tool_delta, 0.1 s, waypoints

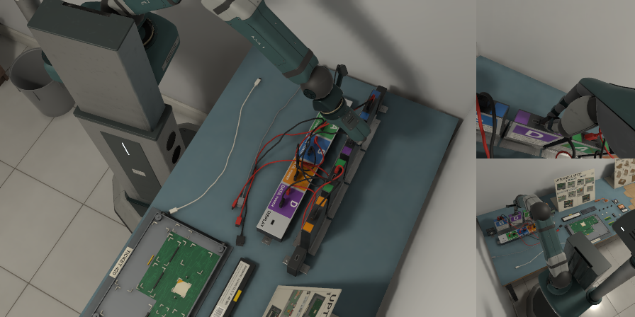R 207 1252 677, 6 98 18, 72 9 -69, 0, tips 13 38 125, 18 55 127, 7 45 63. Base. Camera 1431, -7 89 45, 100 7 0

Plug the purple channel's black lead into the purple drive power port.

R500499501500500500501t504516495i501484494m500500500 B500500500
